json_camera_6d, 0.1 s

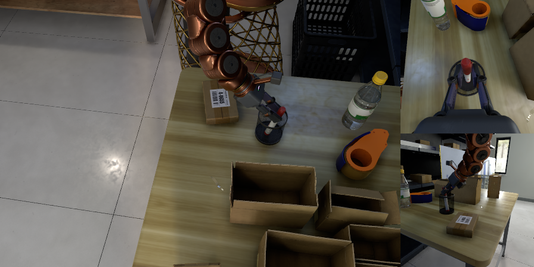R 212 -57 928, 72 51 48, -26 83 -49, 19. Camera 891, -4 -51 -86
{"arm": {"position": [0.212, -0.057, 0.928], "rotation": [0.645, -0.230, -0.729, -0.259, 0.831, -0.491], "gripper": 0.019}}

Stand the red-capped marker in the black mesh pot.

{"arm": {"position": [0.212, -0.057, 0.928], "rotation": [0.645, -0.230, -0.729, -0.259, 0.831, -0.491], "gripper": 0.032}}
